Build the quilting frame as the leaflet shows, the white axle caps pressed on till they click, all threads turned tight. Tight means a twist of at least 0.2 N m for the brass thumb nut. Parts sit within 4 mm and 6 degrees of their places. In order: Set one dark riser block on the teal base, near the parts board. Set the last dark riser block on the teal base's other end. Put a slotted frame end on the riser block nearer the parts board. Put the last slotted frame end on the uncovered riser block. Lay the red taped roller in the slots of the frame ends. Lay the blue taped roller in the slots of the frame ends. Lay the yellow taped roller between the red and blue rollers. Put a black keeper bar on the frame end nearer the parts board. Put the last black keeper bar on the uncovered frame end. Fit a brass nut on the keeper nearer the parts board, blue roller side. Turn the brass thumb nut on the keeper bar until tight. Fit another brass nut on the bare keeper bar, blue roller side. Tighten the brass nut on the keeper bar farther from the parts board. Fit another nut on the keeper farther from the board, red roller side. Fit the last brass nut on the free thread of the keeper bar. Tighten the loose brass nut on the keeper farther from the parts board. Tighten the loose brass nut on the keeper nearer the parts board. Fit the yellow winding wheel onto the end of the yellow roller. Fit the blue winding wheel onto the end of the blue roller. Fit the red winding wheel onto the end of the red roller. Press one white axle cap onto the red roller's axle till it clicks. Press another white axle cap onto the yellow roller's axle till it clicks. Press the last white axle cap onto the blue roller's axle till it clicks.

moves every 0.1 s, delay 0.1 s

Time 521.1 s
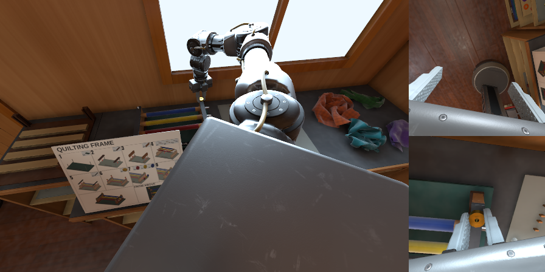C553 R495645423500600500596500530023e538556385 L353573209500600500544500590110e390495160 E436553

R500500500500557500500
R500500500500557500500
R500500500500557500500e500499500
R500500500500557500500
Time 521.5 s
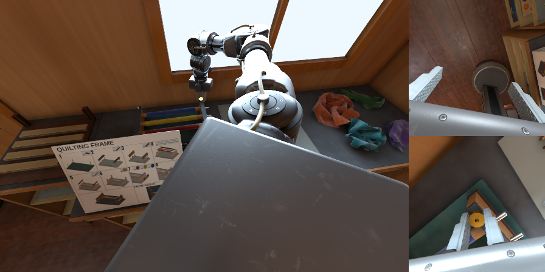C553 R495645423500600500593500463023e538557385 L353573209500600500544500590110e390495160 E436553

R499500500500557500500
R499500500500558500500
R499500500500558500500
R499500500500557500500
